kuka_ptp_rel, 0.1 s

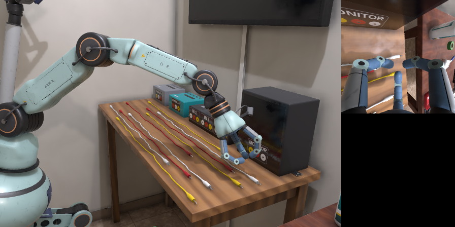R joints 39 35 65 -8 37 89, 565 -501 62, 29 -51 -81, -54 -79 30, 22, tips 0 -19 133, 16 10 133, -16 10 132. Torso joints 37. Base. Camera 45 -1046 436, 42 85 -31, 90 -44 1

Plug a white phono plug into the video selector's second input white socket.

PTP_REL {A1 -0.01, A2 0.13, A3 0.13, A4 -0.06, A5 -0.26, A6 0.08}
GRIP(22.2)
SET_torso({t1 1.9})
